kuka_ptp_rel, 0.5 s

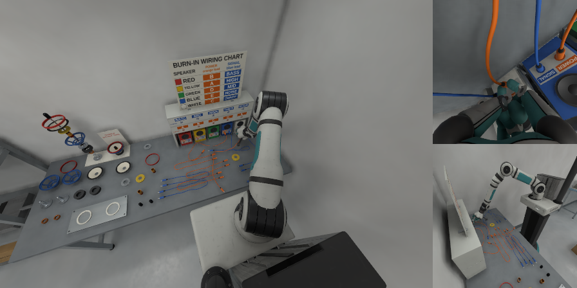R joints 30 60 95 -58 -21 40, 680 -265 43, 63 -2 -77, 77 -13 63, 24, tips 0 35 65, -13 14 87, 9 6 141, -13 7 143, 16 4 80. Torso joints 780. Base. Camera 13 160 919, 57 -20 -80, -33 -94 0

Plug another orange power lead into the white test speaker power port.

PTP_REL {A1 -0.88, A2 0.57, A3 -2.29, A4 -2.69, A5 1.42, A6 2.24}
GRIP(8.9)
